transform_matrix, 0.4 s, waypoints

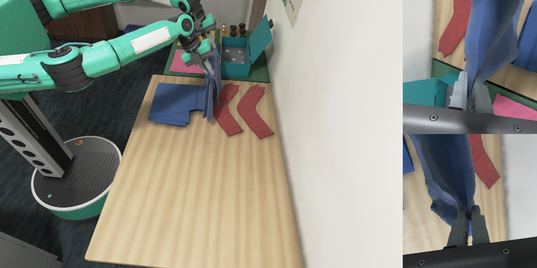R 845 53 280, 53 1 -85, 85 1 53, 7. L 842 254 283, 50 0 -87, -87 -1 -50, 8. Base. Camera 867 -693 804, -4 63 -77, 100 9 3
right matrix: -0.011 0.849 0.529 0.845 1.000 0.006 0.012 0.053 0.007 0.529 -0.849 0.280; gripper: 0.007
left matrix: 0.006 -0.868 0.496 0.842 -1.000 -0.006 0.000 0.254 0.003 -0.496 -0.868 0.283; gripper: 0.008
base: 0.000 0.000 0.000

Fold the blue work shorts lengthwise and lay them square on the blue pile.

right matrix: -0.017 0.851 0.525 0.842 1.000 0.014 0.010 0.052 0.001 0.525 -0.851 0.252; gripper: 0.005
left matrix: 0.010 -0.867 0.499 0.839 -1.000 -0.009 0.005 0.252 0.000 -0.499 -0.867 0.256; gripper: 0.005
base: 0.000 0.001 0.001
